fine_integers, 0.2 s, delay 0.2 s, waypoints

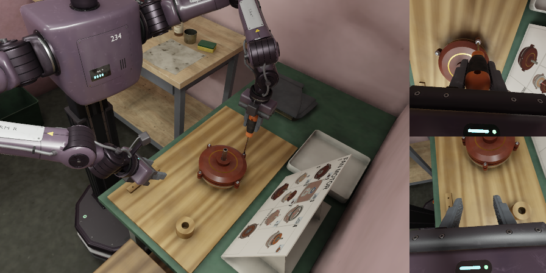R 419 -56 210, 0 67 -74, 100 0 0, 52. L 496 300 228, -1 0 -100, 98 18 -1, 32. Base. Camera 865 -372 924, -45 53 -72, 70 71 8
41895,-5575,20999,-17940,-17886,-6869,5187,49562,30050,22848,-20080,-24087,54,3213,0,0,0

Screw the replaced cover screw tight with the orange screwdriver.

41929,-5474,20987,-18022,-17847,-6889,5187,49481,30163,22479,-25130,-18888,79,0,8,34,1
